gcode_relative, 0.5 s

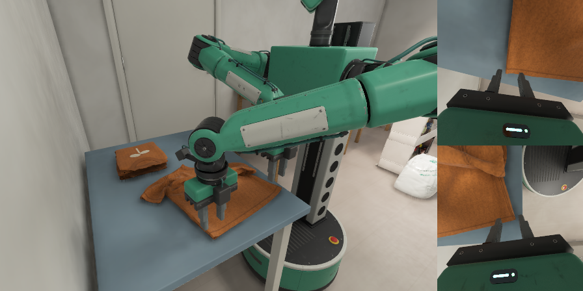R 397 182 58, -1 0 -100, -100 -8 1, 37. L 658 235 54, -1 0 -100, -99 -12 1, 37. Base. Camera 845 564 433, -47 -76 -44, -85 52 0

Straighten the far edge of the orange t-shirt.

T1 G91 G1 X0.1 Y1.9 Z-11.5 A0.0 B-0.3 C6.8 S37.5
T2 G91 G1 X-1.6 Y4.2 Z-11.8 A0.2 B0.0 C3.3 S36.7
